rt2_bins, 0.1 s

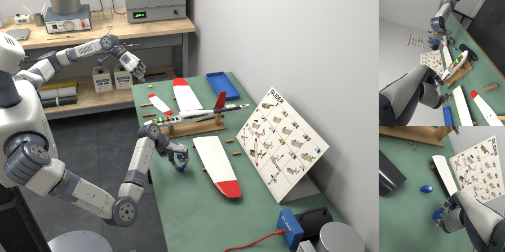R 589 -137 27, 2 -37 -93, 100 7 0, 8, tips 15 31 124, 15 64 125, 6 44 71, -10 40 63, -21 40 56. L 579 300 238, 58 -4 -81, -4 100 -7, 13, tips 15 -28 124, 15 -67 125, 6 -44 74, -10 -40 66, -21 -39 60. Base. Camera 228 -1019 1000, 33 71 -62, 91 -42 -1

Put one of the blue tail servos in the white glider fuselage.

0 128 128 133 128 128 128 255 128 128 128 128 128 128 128 128 128 128 128 128 128 128 128 128 128 128 128 128 128 221 128 128 128 128 128 128 128 128 128 128 128 128 128 128 128 128 128 128
